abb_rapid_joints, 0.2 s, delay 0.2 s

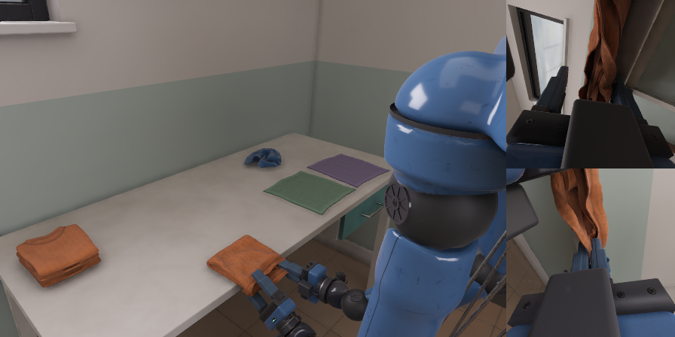R joints -41 -15 92 -102 -42 18, 485 -58 807, 100 0 -4, 4 0 100, 7. L joints -36 0 55 -146 -71 59, 505 55 812, 89 1 46, 46 1 -89, 63. Torso joints 622. Base. Camera -14 640 1484, 61 -68 -40, -74 -68 2
T_ROB_R: MoveAbsJ [-40.7,-15.2,91.7,-102.0,-41.7,18.1], vmax, fine, tool0;
T_ROB_R: g_MoveTo 6.8;
T_ROB_L: MoveAbsJ [-35.7,0.5,54.5,-146.2,-70.9,59.0], vmax, fine, tool0;
T_ROB_L: g_MoveTo 62.7;
Set_torso [622.0];
Set_base [0.0,0.0,0.0];

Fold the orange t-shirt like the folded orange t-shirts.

T_ROB_R: g_MoveTo 7.0;
T_ROB_L: MoveAbsJ [-36.6,-2.1,60.3,-144.1,-67.0,56.7], vmax, fine, tool0;
T_ROB_L: g_MoveTo 66.7;
